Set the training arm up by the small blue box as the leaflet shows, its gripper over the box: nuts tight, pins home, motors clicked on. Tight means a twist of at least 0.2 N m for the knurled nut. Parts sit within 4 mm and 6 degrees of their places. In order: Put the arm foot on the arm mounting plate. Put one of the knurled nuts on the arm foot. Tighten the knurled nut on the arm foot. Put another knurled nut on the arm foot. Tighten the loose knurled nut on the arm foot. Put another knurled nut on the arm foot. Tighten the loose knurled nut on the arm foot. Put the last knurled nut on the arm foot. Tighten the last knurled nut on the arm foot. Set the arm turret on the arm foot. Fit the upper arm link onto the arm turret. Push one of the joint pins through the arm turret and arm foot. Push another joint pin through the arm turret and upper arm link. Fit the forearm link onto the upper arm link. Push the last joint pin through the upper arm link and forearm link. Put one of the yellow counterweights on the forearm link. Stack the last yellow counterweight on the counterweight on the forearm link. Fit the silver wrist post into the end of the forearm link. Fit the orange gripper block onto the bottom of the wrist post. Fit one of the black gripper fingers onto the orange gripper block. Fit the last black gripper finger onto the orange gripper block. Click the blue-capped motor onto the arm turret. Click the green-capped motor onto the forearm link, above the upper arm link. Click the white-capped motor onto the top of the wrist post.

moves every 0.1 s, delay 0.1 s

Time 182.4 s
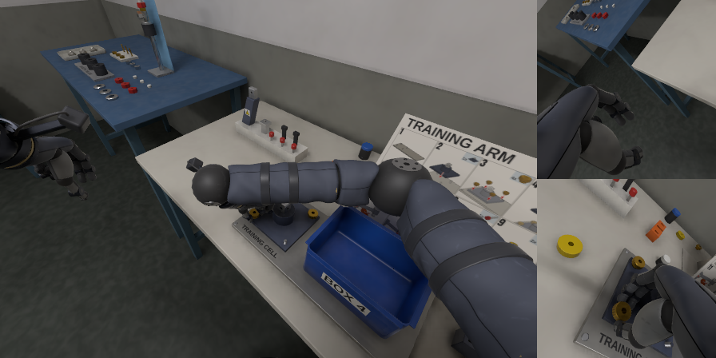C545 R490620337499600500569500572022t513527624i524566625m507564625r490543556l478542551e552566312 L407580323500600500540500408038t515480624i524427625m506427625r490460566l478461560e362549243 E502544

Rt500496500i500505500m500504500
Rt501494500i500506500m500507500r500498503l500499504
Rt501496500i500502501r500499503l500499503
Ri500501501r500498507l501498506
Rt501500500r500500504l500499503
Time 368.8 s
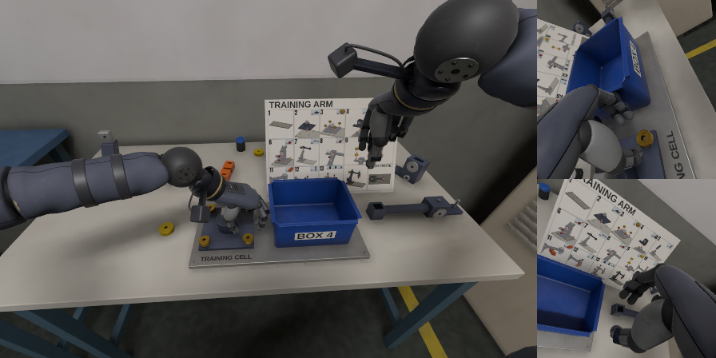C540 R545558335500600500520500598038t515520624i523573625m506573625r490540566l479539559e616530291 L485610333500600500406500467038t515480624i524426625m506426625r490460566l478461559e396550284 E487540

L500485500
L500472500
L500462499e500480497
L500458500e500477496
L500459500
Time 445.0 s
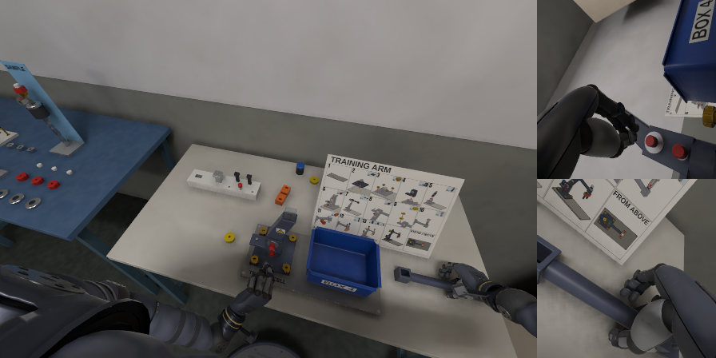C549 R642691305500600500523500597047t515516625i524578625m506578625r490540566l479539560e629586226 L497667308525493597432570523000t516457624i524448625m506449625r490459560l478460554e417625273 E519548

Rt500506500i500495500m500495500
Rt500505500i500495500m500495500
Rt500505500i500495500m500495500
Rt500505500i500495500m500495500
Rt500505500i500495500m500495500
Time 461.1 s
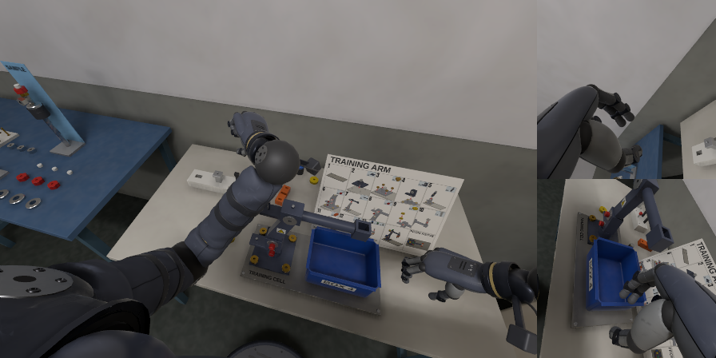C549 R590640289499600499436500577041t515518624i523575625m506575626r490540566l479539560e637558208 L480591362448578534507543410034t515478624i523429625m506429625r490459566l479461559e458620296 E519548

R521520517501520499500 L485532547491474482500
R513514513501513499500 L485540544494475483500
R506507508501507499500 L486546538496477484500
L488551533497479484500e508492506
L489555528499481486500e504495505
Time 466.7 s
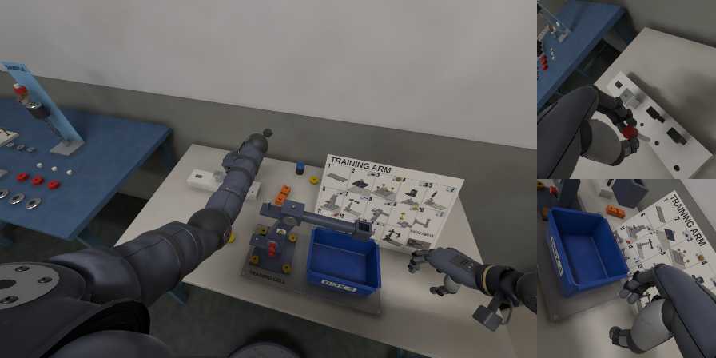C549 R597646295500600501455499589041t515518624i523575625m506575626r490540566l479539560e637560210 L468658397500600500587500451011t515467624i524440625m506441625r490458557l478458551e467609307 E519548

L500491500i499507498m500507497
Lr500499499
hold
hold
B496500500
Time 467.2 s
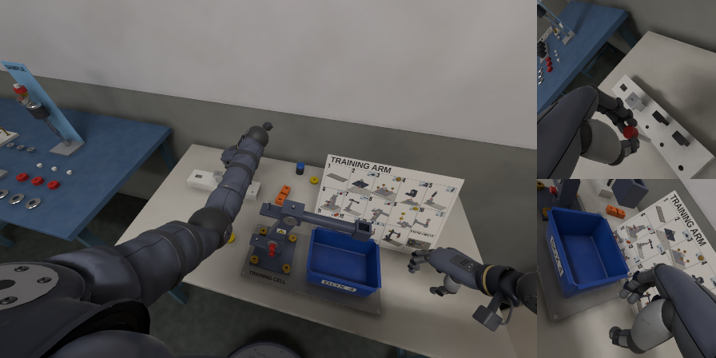C549 R597646295500600501455499589041t515518624i523575625m506575626r490540566l479539560e637560210 L468655397500600500587500451011t515467624i524440625m507441626r490457556l478458551e467608307 E519548

B484500500
B470500501
B464500505
B469500506
B483500505
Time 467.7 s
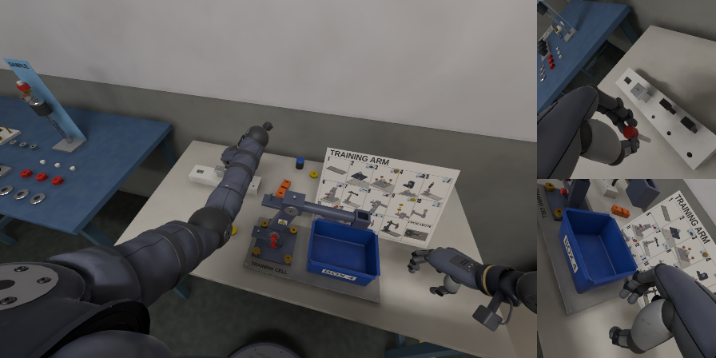C549 R597646295500600501455499589041t515518624i523575625m506575626r490540566l479539560e636560210 L468654398500600500587500451011t515467624i524440625m507441626r490457556l478458551e467608307 E519548

R501502505499500500500
hold
R502503506
hold
hold
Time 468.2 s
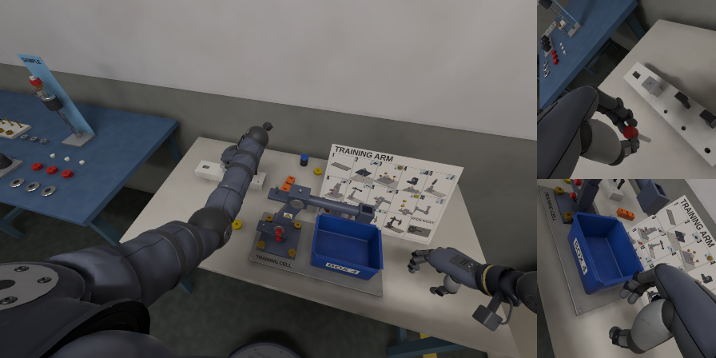C549 R596647295500600500455500589041t515518624i523575625m506575626r490540566l479539560e636560209 L468655397500600499587500451011t515467624i524440625m507441626r490457556l478458551e467608306 E519548

hold
hold
hold
hold
L502487495500504503500
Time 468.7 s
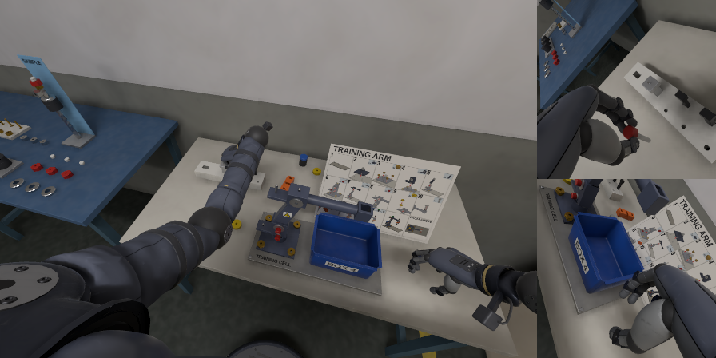C549 R597647295500600500455500590041t515518624i523575625m506575626r490540566l479539560e637560209 L468655397500600500587500451011t515467624i524440625m507441626r490457556l478458551e467608306 E519548

L504473489501508507500
L509462482502513512500
L513457475503518516500
L517457466505521518500
L519459457507523519500
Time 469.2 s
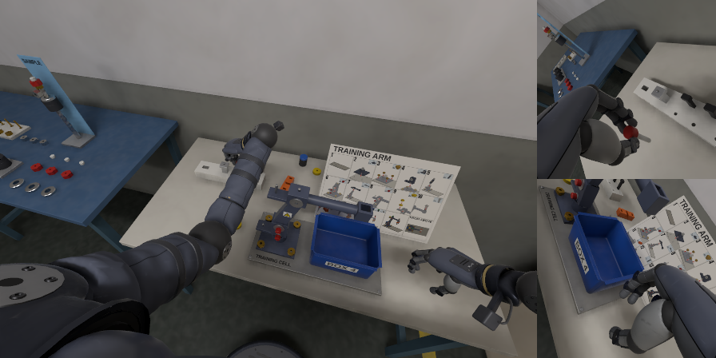C549 R597647295500600500455500589041t515518624i523575625m506575626r490540566l479539560e637560210 L473635387477597508568522430011t515467624i524440625m507441626r490457556l478458551e465618296 E519548

L521464450509524520500
L522470446511525520500e471524465
L523477445512525519500e464520466
L522483444514525517500e460516466
L522488444516526516500e456512467
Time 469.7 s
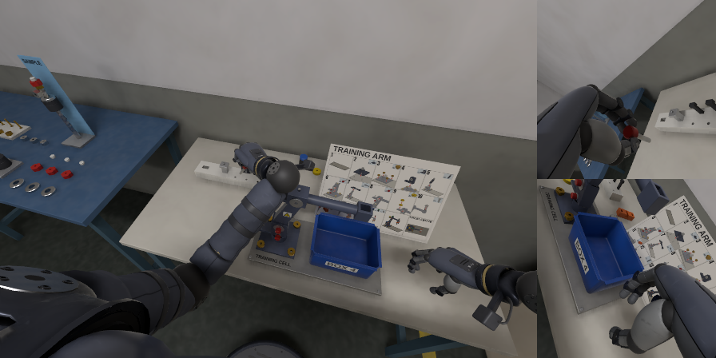C549 R597647295500600500455500590041t515518624i523575625m506575626r490540566l479539560e637560210 L484620362457581540523552418011t515467624i524440625m507441626r490457556l478458551e450630277 E519548

L522492445518526514500e453507471
L522496446519525512500e451501475
L521501448520525510500e451495481
L521505452521526508500e452491488
L521509456522526506500e456487496
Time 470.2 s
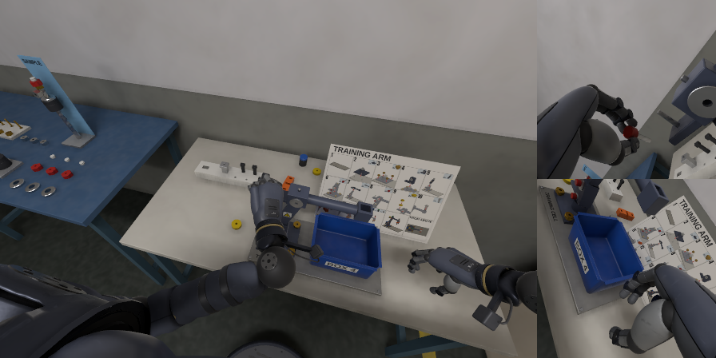C549 R597646295500600500455500590041t515518624i523575625m506575626r490540566l479539560e637560210 L497615335471550582473578443011t515467624i524440625m507441626r490457556l478458551e424630265 E519548

L520514462522526504500e463485505
L520519468522526502500e472485513
L518522478521524500500e482487519
L515524487518521499500
L511521496513517499500
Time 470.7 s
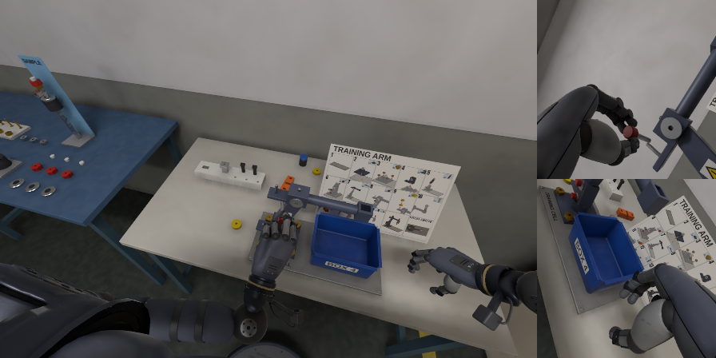C549 R597646295500600500455500590041t515518624i523575625m506575626r490540566l479539560e637560210 L509622318511511599454589495011t515467624i524440625m507442626r490457556l478458551e412623271 E519548

L507516501509512499500
L503509502505506499500
hold
hold
hold
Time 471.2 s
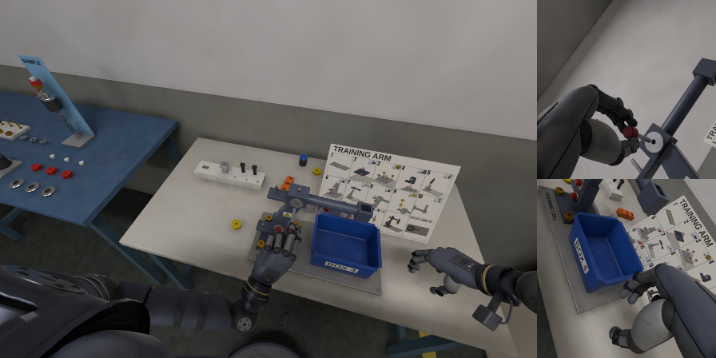C549 R597646295500600500455500590041t515518624i523575625m506575626r490540566l479539560e637560210 L512627317526499597456589512011t515467624i524440625m507442626r490457556l478458551e412622275 E519548

L502501507500501500500
L503501512501501500500
L503501512501501500500
L502500508
L501500507
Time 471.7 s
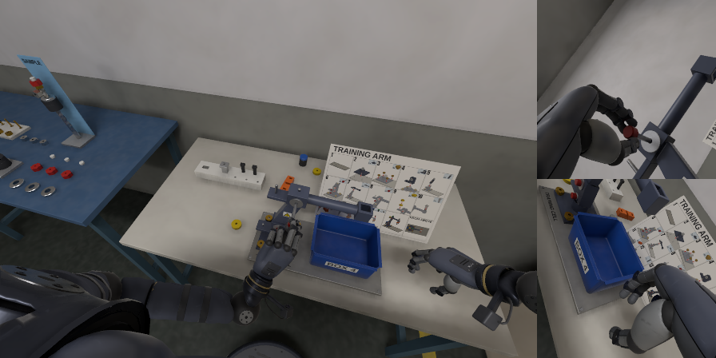C549 R597646295500600500455500590041t515518624i523575625m506575626r490540566l479539560e637560210 L513628322527499596456589514011t515467624i524440625m507442626r490457556l478458551e413621277 E519548

L501500506
hold
hold
hold
L502500507
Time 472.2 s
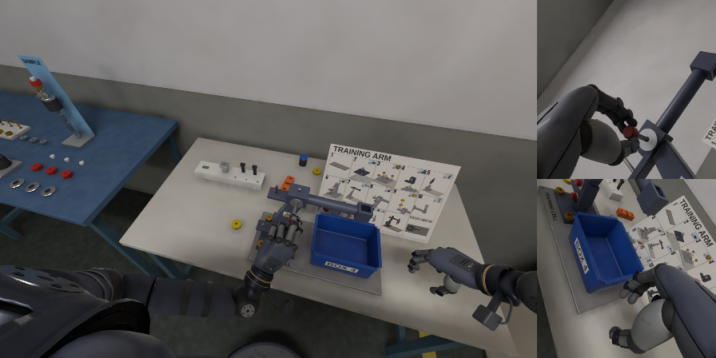C549 R597646295500600500455500590041t515518624i523575625m506575626r490540566l479539560e637560210 L514628324527499596456589514011t515467624i524440625m507442626r490457556l478458551e413621278 E519548

L504500514
L505499518
L505500518
L504500515
L503500512
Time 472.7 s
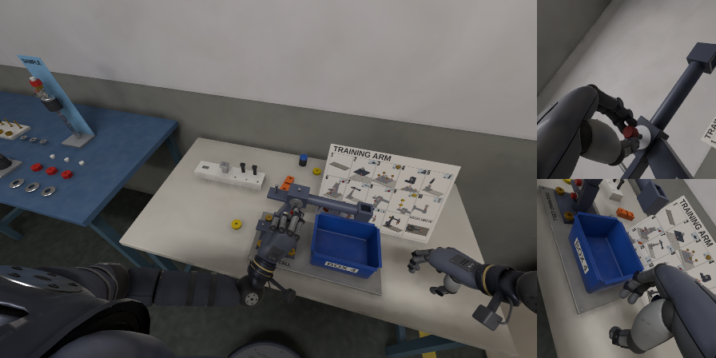C549 R597646295500600500455500590041t515518624i523575625m506575626r490540566l479539560e637560210 L516628331527499596456589514011t515467624i524440625m507442626r490457556l478458551e416621282 E519548

L502500509
L502500507
hold
L500500502t502487496i498507497
hold
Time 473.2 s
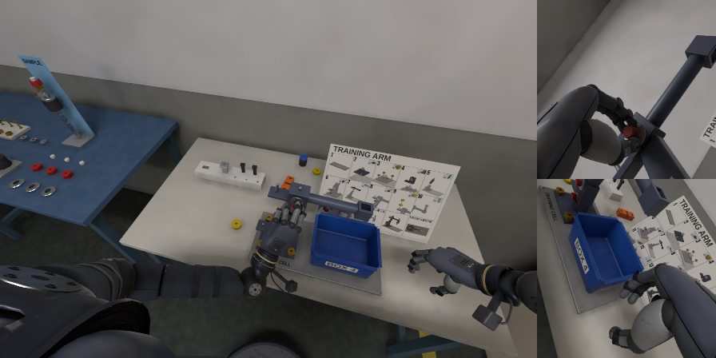C549 R597646295500600500455500590041t515518624i523575625m506575626r490540566l479539560e637560211 L517628335527499596456589514011t515467624i524440625m507441626r490457556l478458551e417621283 E519548

hold
Lt501494499i499504499m500503499
Lt499500500i501500500m500501500
Lt500502500i500499500m500498500
Lt500503500i500497500m500497500
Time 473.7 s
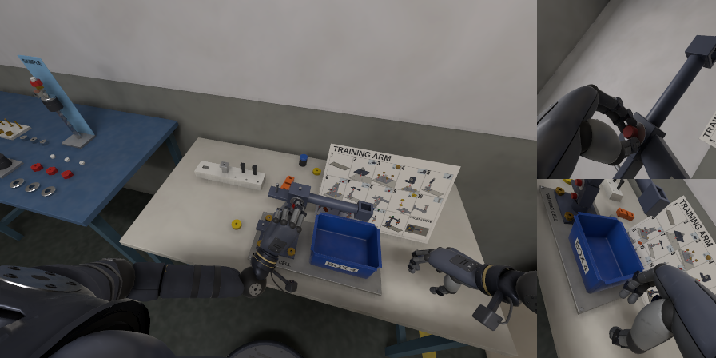C549 R597646295500600500455500590041t515518624i523575625m506575626r490540566l479539560e637560210 L517628335527499596456589514014t515469625i524439625m507440626r490457556l478458551e417621283 E519548

Lt500503500i500496500m500496500
Lt500506500i500494500m500492500r500501502l500501501
Li500496500m500492500r500503503l501503503
Lt500505500m500492500r500502506l501502505
Lt500501500r500501504
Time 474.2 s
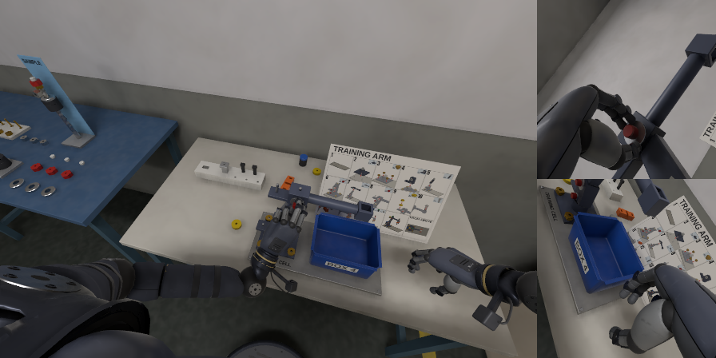C549 R597646295500600500455500590041t515518624i523575625m506575626r490540566l479539560e637560210 L517628335527499596456589514027t515475625i524433625m507433625r490460559l479461554e417621283 E519548

Lt500499500l500500502
L499500496m499500500r500499504l500500502
L497500489t500498500m500503500
L496500485
L496500484r500500502l500500502
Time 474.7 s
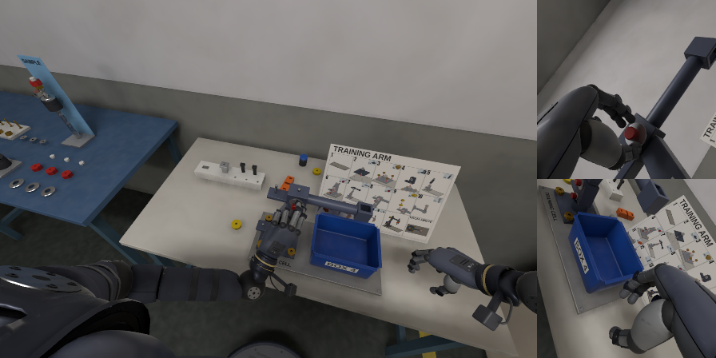C549 R597646295500600500455500590041t515518624i523575625m506575626r490540566l479539560e637560210 L516628331527499596456589514026t515473625i524433625m506432625r490459565l478461557e416621281 E519548

L497500488r500501501
L498500495
Ll501500501
hold
Lt500494500i500505500m500505500
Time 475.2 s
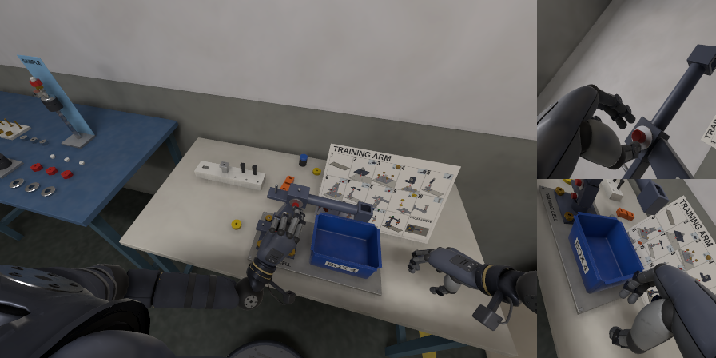C549 R597646295500600500455500590041t515518624i523575625m506575626r490540566l479539560e637560210 L515628328527499596456589514025t515473625i524433625m507433625r490460566l479461559e415621280 E519548

hold
Lt500494500i500505500m500505500
Lt500494500i500505500m500505500
Lt500495500i500505500m500505500
Lt500495500i500505500m500505500
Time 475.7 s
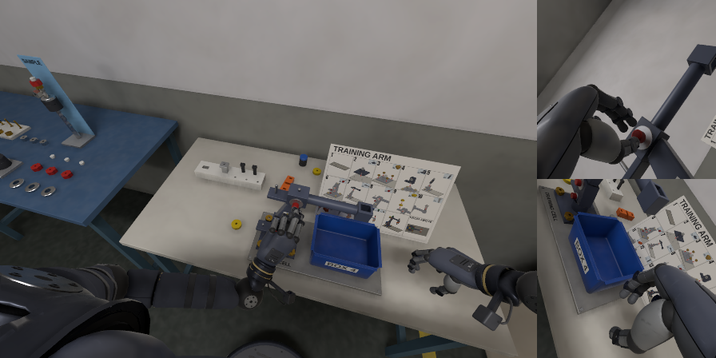C549 R597646295500600500455500590041t515518624i523575625m506575626r490540566l479539560e637560210 L515628328527499596456589514009t515464625i524440626m507441625r490460566l479461559e415621280 E519548

Lt500495500i500505500m500505500
Lt500494500i500505500m500505500
Li500506500m500505500
Lt500497499i500502500m500501500
L501500502t500493498i499503499m500503499r500500499l500500499
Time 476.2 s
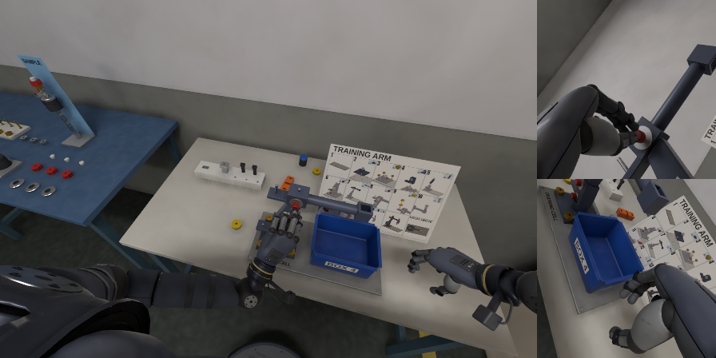C549 R597646295500600500455500590041t515518624i523575625m506575626r490540566l479539560e637560210 L515628328527499596456589514000t515458625i524447626m507447626r490460566l479461559e415621280 E519548

L502500507t501488496i498505498m499505498r500500497l500500497
L502500509t501486495i498506497m499506497
L502500508t500495498i499502499m500502499r500500497l501499497
L502500506t500497499i500502499r500500497l501499498
Lt501496499i500503499m500502499l500499498
